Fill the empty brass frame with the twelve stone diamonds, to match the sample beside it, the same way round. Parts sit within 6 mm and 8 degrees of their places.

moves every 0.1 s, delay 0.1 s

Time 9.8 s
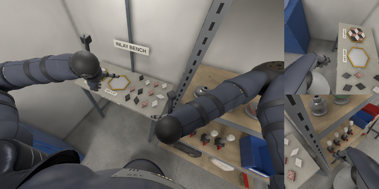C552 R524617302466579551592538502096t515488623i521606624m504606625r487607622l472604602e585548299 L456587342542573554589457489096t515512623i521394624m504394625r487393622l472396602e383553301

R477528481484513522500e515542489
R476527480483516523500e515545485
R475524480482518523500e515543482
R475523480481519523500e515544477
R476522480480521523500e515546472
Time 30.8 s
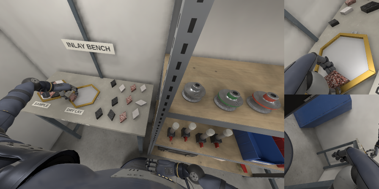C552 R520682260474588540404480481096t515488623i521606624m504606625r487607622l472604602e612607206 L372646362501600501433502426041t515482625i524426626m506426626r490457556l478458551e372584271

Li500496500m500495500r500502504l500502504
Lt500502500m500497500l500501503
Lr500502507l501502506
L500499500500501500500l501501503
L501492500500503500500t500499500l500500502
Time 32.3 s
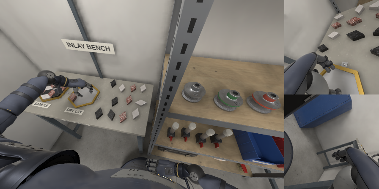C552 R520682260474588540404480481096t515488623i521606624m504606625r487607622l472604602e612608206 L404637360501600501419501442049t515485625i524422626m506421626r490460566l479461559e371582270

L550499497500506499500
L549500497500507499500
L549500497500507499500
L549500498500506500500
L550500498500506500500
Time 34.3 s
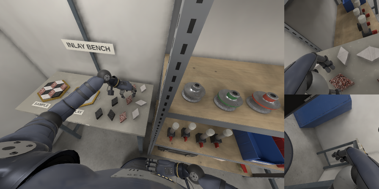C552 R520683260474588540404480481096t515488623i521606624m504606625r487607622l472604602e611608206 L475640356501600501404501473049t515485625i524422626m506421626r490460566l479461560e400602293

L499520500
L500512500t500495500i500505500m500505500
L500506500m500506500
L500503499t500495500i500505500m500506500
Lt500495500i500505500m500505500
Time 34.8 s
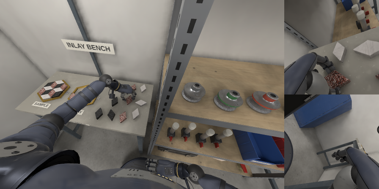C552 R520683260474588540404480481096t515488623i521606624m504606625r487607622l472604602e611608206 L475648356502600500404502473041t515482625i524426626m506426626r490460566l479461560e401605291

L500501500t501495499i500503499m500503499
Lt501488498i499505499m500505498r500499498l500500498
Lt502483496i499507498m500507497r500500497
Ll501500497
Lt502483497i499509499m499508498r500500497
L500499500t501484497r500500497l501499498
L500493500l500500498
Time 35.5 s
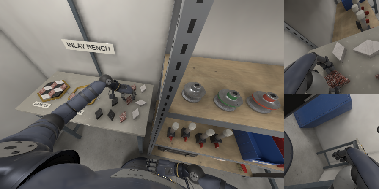C552 R520683260474588540404480481096t515488623i521606624m504606625r487607622l472604602e611608206 L475649356502600500404502474037t515480624i524427625m507427625r490460563l479461557e401605291

L499486501500499500500m500508498r500500497l500500498
L493479502500496500500
L484475504500492500500r500499497l500499498
L470480507500490500500
L456489511500490500500
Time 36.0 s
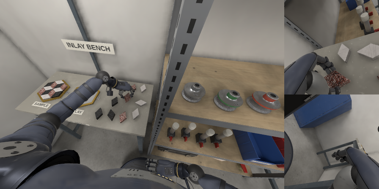C552 R520683260474588540404480481096t515488623i521606624m504606625r487607622l472604602e611608206 L471640357502600500406502467037t515480624i523427626m506427625r490460559l479460554e397602291

L450496513500491500500r500499498l500499498
L449499513500491500500
L450500513500490500500
L450500513500490500500r499498499
L449500512500490501500
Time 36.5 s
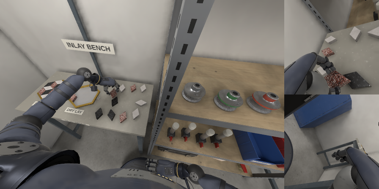C552 R520683260474588540404480481096t515488623i521606624m504606625r487607622l472604602e612608206 L445637364502600501413502450037t515480624i523427626m506427625r490459556l478459551e386595284

L450500513500490501500
L452500513500490500500
L455500511500490500500
L462502509500491501500
L469503508500491501500
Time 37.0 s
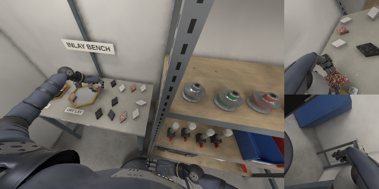C552 R520683260474588540404480481096t515488623i521606624m504606625r487607622l472604602e612608206 L418638371502600501425502434037t515480624i523427626m506427625r490457556l478458551e380590280

L480504505500492500500
L488505503500494500500
L494504501500496501500
hold
hold
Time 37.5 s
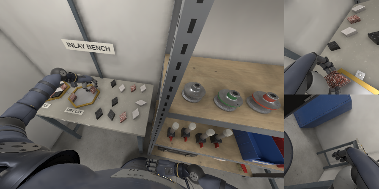C552 R520683260474588540404480481096t515488623i521606624m504606625r487607622l472604602e612608206 L407640374502600501434501425037t515480624i523427626m506427625r490457556l478458551e379589279

hold
L501505500501501500500
L502511499502502500500
L502512499
L502510501t500488498i500506499m500506499
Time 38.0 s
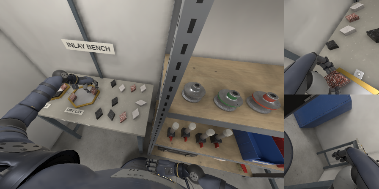C552 R520683260474588540404480481096t515488623i521606624m504606625r487607622l472604602e611608206 L408643373501600502433502426037t515480624i523427626m506427625r490457556l478458551e379590278

L502508501t500496500i500502500m500502500
L501505500t500501500i500499500m500499500
L501502500t500502500i500498500m500498500
Lt500503500i500496500m500496500
Lt500503500i500495500m500496500
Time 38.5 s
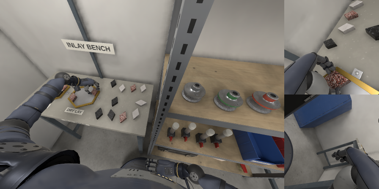C552 R520683260474588540404480481096t515488623i521606624m504606625r487607622l472604602e611608206 L408647374501600502433503426042t514483625i524426626m506426626r490457556l478458551e381592279

Lt500503500i500495500m500496500r500502504l500501501
Li500497500r500501504l501502505
Lr500502507l500501504
L500499499500501500500t501500500r500500504l500501503
L500492499500503500500i500501500l500500502
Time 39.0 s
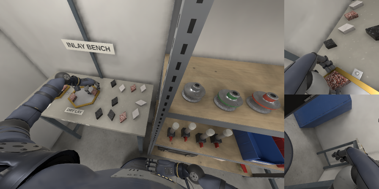C552 R520683260474588540404480481096t515488623i521606624m504606625r487607622l472604602e611608206 L408646374501600502433503426050t514486625i524421626m506421626r490459561l478460555e381592279

L501485498500506500500r500500502
L505480490500508500500r500500502l501500502
L510479479499508500500r500500502
L514485466499508500500r500500502l500500502e480481478
L518493456500508500500l500500502
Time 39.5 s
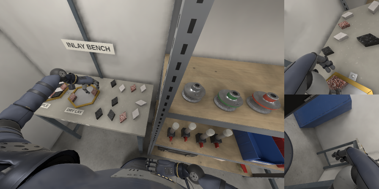C552 R520683260474588540404480481096t515488623i521606624m504606625r487607622l472604602e611608206 L411637367501600502424502435049t515485625i524421626m506421626r490459564l479460558e377588276

L520498452500507500500r500501501
L520500452499508499500
L520501454499508499500
L519501457499508500500
L516502463499508500500
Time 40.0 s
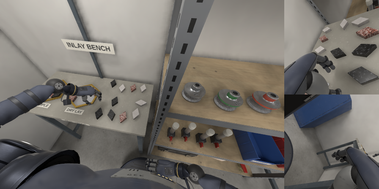C552 R520682260474588540404480481096t515488623i521606624m504606625r487607622l472604602e612608206 L422637341501600502415502447049t515485625i524421626m506421626r490460566l478460559e366573262

L512504471499507499500
L507507480499506499500
L504507488499505500500
L502504495
L501502499500501500500
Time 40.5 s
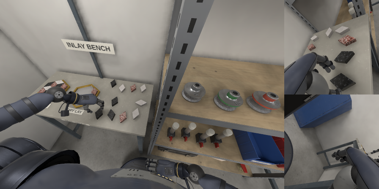C552 R520682260474588540404480481096t515488623i521606624m504606625r487607622l472604602e612608207 L427639329502600501410502457049t515485625i524421626m506421626r490460566l478460559e364570256

hold
hold
L500512500
L501523500
L501520500
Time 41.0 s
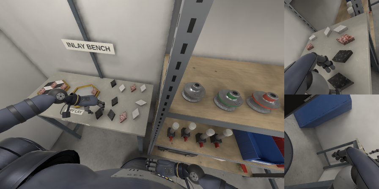C552 R520682260474588540404480481096t515488623i521606624m504606625r487607622l472604602e611607207 L427643329502600501409502458049t515485625i524421626m506421626r490460566l478460559e365571256

L500512500t500496500i500505500m500505500
L499507500t500495500i500506500m500506500
Lt500495500i500507500m500506500
L500501500t500495500m500505500
Lt500497499i500503499m500502499
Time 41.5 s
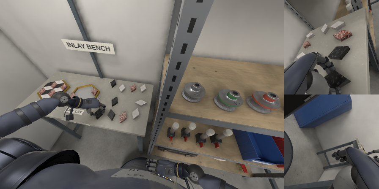C552 R520682260474588540404480481096t515488623i521606624m504606625r487607622l472604602e611607206 L427648329502600501409502458039t515482625i524427626m506427626r490460566l478460559e366575257

Lt500491498i499505498m500504498r500500499l501500499
L500500500t501485497i499508498m500506497r500500497l501500497
Lt501483497i499509499m500507498
Li499509499m500507498r500500497
L501498500r500500497l501500498
L500493500l501499498
L499486501500501500500r500500497l500500498
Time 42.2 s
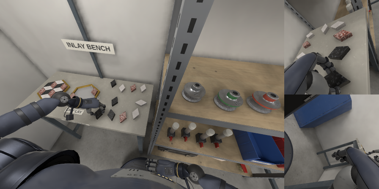C552 R520682260474588540404480481096t515488623i521606624m504606625r487607622l472604602e612607206 L427648329502600501409502458037t515480624i524428626m507428625r490460561l479460556e366575257

L495480505500506500500r500499497l500500498
L490476511500512500500
L484481518500515500500m499507498r500499497l500499498
L479490523500515500500
L478496525500514500500
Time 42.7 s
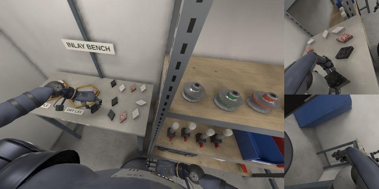C552 R520682260474588540404480481096t515488623i521606624m504606625r487607622l472604602e611607207 L422638335502600501403502475037t515480624i524428626m506428625r490459558l478460553e365572261

L478499525499514500500t502484497r500499499l500499499
L478500525500515500500
L478500526500515501500
L479501524500514501500r499499499
L481502522500514501500
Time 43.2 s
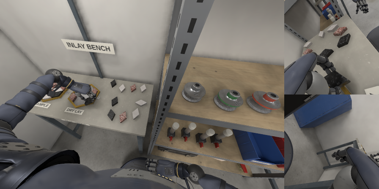C552 R520682260474588540404480481096t515488623i521606624m504606625r487607622l472604602e612607206 L409638349502600500400502503037t515481624i523428626m506428625r490458556l478458551e374584275

L486504516500512501500
L492504510500509500500
L496503505500505500500
hold
L500499500501500501500
